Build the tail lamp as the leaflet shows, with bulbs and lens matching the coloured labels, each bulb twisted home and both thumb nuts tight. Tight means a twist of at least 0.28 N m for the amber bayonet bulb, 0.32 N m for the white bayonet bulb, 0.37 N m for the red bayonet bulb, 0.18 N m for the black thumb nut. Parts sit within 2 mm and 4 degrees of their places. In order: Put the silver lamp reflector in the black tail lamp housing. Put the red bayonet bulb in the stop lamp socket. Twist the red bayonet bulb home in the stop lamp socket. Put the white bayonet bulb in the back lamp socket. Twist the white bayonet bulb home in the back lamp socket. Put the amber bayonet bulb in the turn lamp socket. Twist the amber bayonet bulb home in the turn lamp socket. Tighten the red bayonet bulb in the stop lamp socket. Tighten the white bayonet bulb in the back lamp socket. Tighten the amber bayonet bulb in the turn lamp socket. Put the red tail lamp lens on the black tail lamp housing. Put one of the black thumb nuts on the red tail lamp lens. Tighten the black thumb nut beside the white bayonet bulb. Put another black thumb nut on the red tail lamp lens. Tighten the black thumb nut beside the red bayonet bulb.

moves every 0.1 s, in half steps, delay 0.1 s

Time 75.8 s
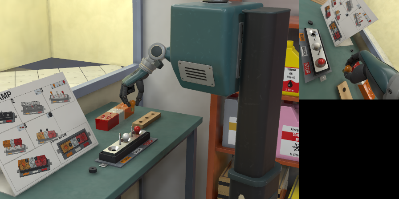C518 R483626635500600500402500479015t516532624i524563625m506562625r490542557l478541551e585588627

R453498389500492500500
R455498388498492501500
R461498387500492500500
R467500384500492500500
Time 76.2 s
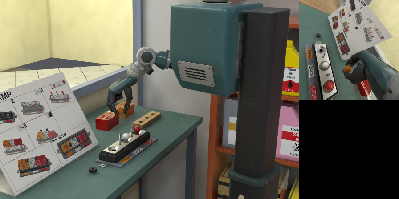C518 R473626612500600500404500474015t515532624i524563625m506562625r490542556l478541551e575595623

R482500383500490500500
R495506387501488502500
R506526411501490502500
R509546439500494500500
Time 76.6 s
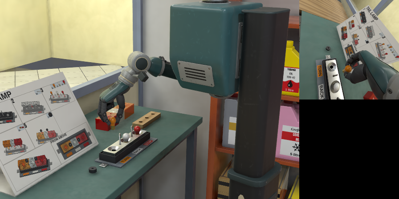C518 R469627587500600500406500467015t515532624i524563625m506562625r490542556l478541551e566602617

R505548470
R502540490
R501522497
hold
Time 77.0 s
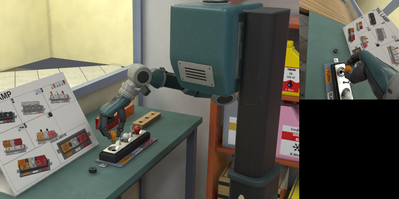C518 R470636580500600500407500464015t515532624i524563625m506562625r490542556l478541551e568605613

hold
hold
R501510497
R501520497
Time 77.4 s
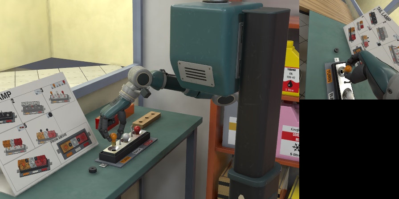C518 R470637579500600500407500464015t515532624i524563625m506562625r490542556l478541551e568606612

R501518497
R500508496
R500508496
R501510497
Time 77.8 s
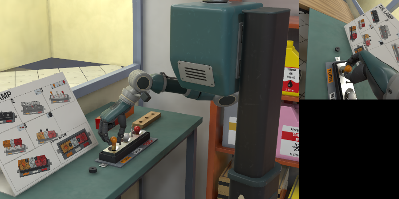C518 R470641579500600500407500464015t516532624i524563625m506562625r490542556l478541551e569606611

R502510499
R502510499
R502510499
R502510499
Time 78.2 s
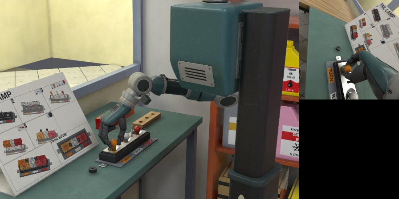C518 R470643580500600500407500464015t515532624i524563625m506562625r490542556l478541551e570607611

R502508499
R501506497
R501504497
hold
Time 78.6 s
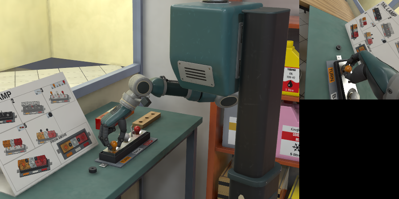C518 R470645580500600500407500464015t515532624i524563625m506562625r490542556l478541551e570607611

hold
R503502496500528500500
R502504495500560500500
R501504493502584499500
